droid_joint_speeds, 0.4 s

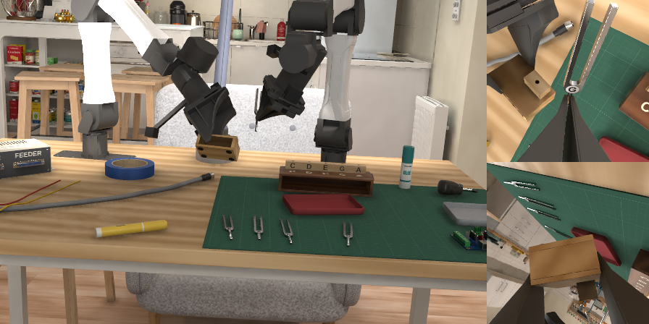R joints 64 -4 132 -4 103 -41, 299 36 103, 55 63 -55, -76 11 -64, 51. L joints 15 0 103 78 60 35, 257 135 163, -14 -48 -87, -37 83 -40, 3. Camera 1519 255 371, -96 -11 -24, -13 99 4

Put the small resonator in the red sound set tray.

[-0.02, -0.19, 0.30, -0.30, -0.16, -0.53, 0.45, 0.25, -0.13, 0.16, -0.11, -0.17, 0.34, 1.00]
